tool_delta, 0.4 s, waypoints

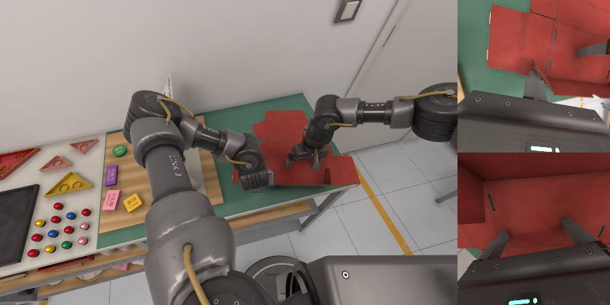R 266 752 424, 0 100 0, -99 0 -14, 109. L 83 720 343, 16 91 37, 99 -14 -8, 0. Base. Camera 766, -3 84 54, 100 3 0

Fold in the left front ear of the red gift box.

R501499519503501499501 L525547509476462490501 B500500500
